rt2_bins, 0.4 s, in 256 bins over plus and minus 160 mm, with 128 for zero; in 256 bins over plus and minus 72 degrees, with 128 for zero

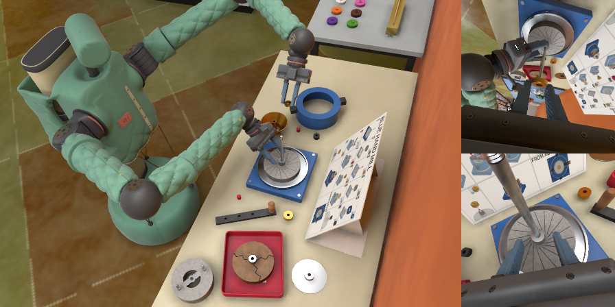R 808 8 98, 69 -18 -70, -25 -97 0, 51. L 811 124 277, 1 -71 -71, 100 1 0, 25. Base. Camera 1124 -789 1288, -33 50 -80, 91 40 -12

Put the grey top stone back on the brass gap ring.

0 102 98 139 128 128 128 138 138 60 130 128 128 128 255 128 128 128
